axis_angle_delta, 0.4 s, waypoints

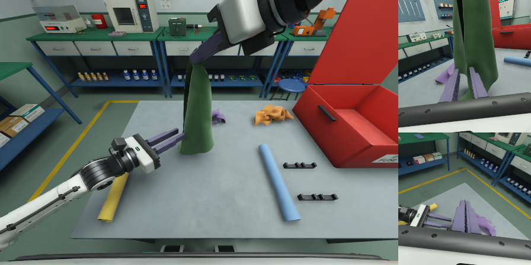R 484 3 1187, 58 58 -57, 70 -71 1, 2. L 476 77 926, 69 -70 -17, -71 -70 1, 26. Base. Head 0 48. Camera 149 0 1300, 67 0 -74, 0 -100 0

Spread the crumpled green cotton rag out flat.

right position: 0.0 0.0 0.0; gripper: 0.0
left position: 0.9 -1.1 -0.4
base: 0.0 0.0 0.0
